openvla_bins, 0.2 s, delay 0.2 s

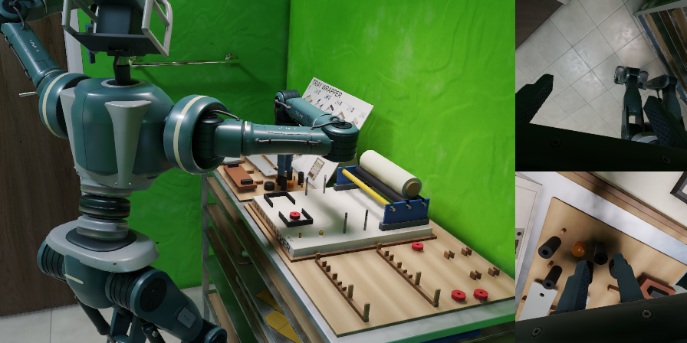R 80 -7 1535, -3 93 37, -52 31 -80, 30. L -506 -365 1707, -3 93 37, 85 21 -47, 110. Base. Camera 640, 3 -93 -37

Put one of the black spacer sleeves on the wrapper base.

128 135 131 128 128 128 70 128 128 128 128 128 128 255 128 128 128
